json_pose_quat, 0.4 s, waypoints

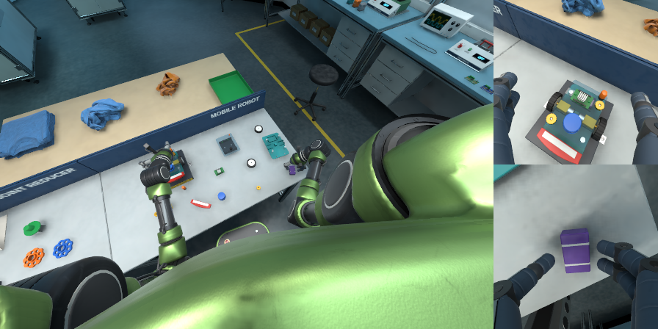R 381 -417 900, 0 0 -100, -33 -94 0, 49, tips 0 -33 146, 12 33 147, -12 33 147. L 597 265 1112, 67 47 -58, 57 -82 0, 126, tips 0 75 145, 12 -74 147, -12 -74 147. Base. Camera 91 -21 1800, 41 -14 -90, -33 -94 0
{"right": {"position": [0.381, -0.417, 0.900], "rotation": [0.001, -0.986, 0.167, -0.002], "gripper": 0.049, "thumb": [0.000, -0.033, 0.146], "index": [0.012, 0.033, 0.147], "middle": [-0.012, 0.033, 0.147]}, "left": {"position": [0.597, 0.265, 1.112], "rotation": [0.139, -0.847, -0.264, -0.439], "gripper": 0.126, "thumb": [0.000, 0.075, 0.145], "index": [0.012, -0.074, 0.147], "middle": [-0.012, -0.074, 0.147]}, "base": [0.000, 0.000, 0.000]}

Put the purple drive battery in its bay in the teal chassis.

{"right": {"position": [0.382, -0.417, 0.884], "gripper": 0.034, "thumb": [0.000, -0.025, 0.146], "index": [0.012, 0.024, 0.147], "middle": [-0.012, 0.024, 0.147]}}
